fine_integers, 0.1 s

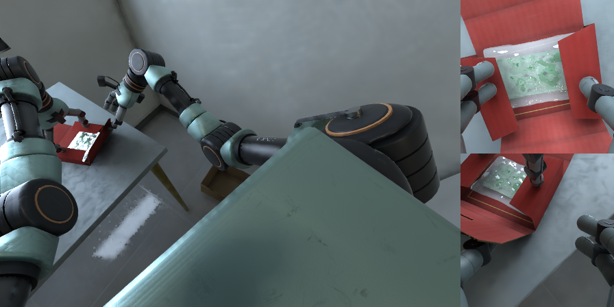R 684 -44 839, 30 69 -66, 91 -41 -1, 75, tips 0 -46 145, 12 46 147, -12 46 147. L 701 80 835, 16 9 -98, 36 -93 -3, 82, tips 0 51 146, 12 -49 147, -12 -49 147. Base. Camera 104 -46 1336, 37 -34 -87, -68 -74 0
68388,-4427,83947,-21159,-13536,-9457,7470,0,-4594,14549,1151,4575,14685,-1151,4596,14700,70139,7994,83461,-30192,-5594,-2677,8230,0,5057,14550,1152,-4898,14680,-1151,-4867,14669,0,0,0

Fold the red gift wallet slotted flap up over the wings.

67980,-5045,85039,-21189,-13326,-9717,7540,0,-4698,14549,1152,4479,14644,-1151,4605,14702,70591,8529,83441,-29927,-6365,-2922,8150,0,4957,14550,1152,-4873,14687,-1152,-4852,14677,2,26,-6
